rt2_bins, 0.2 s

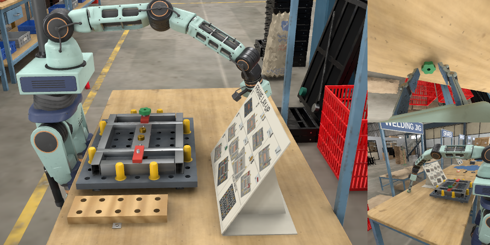R 776 -50 859, 31 22 -93, -61 79 -1, 60. Base. Camera 465 -1492 1523, 0 91 -42, 100 -1 -2

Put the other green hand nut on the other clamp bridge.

0 128 128 125 128 131 128 199 128 128 128
